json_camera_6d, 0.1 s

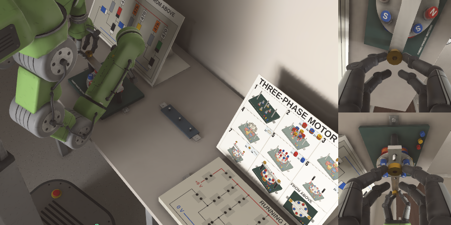R -191 -136 1544, -30 29 91, -79 46 -41, 24, tips 19 -19 147, 18 21 147, -18 15 146, -18 -17 146. L -318 -234 1667, -1 65 76, -61 60 -52, 23, tips 18 19 147, 18 -20 147, -18 -13 145, -18 15 145. Base. Camera 2005, 0 -66 -75
{"right": {"position": [-0.191, -0.136, 1.544], "rotation": [0.537, 0.839, -0.089, -0.788, 0.462, -0.407], "gripper": 0.024, "thumb": [0.019, -0.019, 0.147], "index": [0.018, 0.021, 0.147], "middle": [-0.018, 0.015, 0.146], "ring": [-0.018, -0.017, 0.146]}, "left": {"position": [-0.318, -0.234, 1.667], "rotation": [0.795, 0.465, -0.390, -0.607, 0.600, -0.521], "gripper": 0.023, "thumb": [0.018, 0.019, 0.147], "index": [0.018, -0.020, 0.147], "middle": [-0.018, -0.013, 0.145], "ring": [-0.018, 0.015, 0.145]}, "base": [0.000, 0.000, 0.000]}

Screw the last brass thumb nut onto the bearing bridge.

{"right": {"position": [-0.190, -0.132, 1.545], "rotation": [0.537, 0.840, -0.082, -0.788, 0.465, -0.403], "gripper": 0.009, "thumb": [0.019, -0.014, 0.145], "index": [0.018, 0.013, 0.144], "middle": [-0.018, 0.012, 0.145], "ring": [-0.018, -0.014, 0.145]}, "left": {"position": [-0.318, -0.234, 1.667], "rotation": [0.795, 0.466, -0.389, -0.607, 0.600, -0.521], "gripper": 0.008, "thumb": [0.018, 0.010, 0.144], "index": [0.018, -0.007, 0.143], "middle": [-0.018, -0.007, 0.143], "ring": [-0.018, 0.009, 0.143]}, "base": [0.000, 0.000, 0.000]}
